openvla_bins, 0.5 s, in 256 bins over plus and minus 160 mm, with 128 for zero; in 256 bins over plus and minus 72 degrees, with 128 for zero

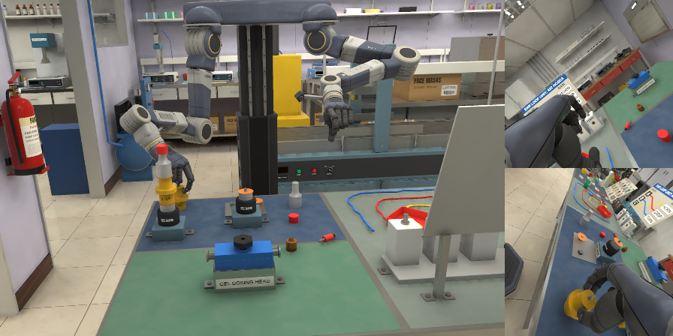R -223 59 1231, 3 95 30, 94 8 -33, 31, tips 16 26 124, 23 72 125, 6 72 125, -10 40 64, -21 39 58. L 228 -83 1153, 0 97 -24, 6 24 97, 34, tips 15 -13 109, 15 -81 110, 6 -43 74, -10 -40 66, -22 -39 59. Base. Camera 488, -3 -95 -30

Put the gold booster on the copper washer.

128 132 130 128 128 128 101 127 126 129 128 128 128 128 128 129 128 128 129 128 128 129 128 128 128 128 128 128 92 128 128 128 128 128 128 128 128 128 128 128 128 128 128 128 128 128 128
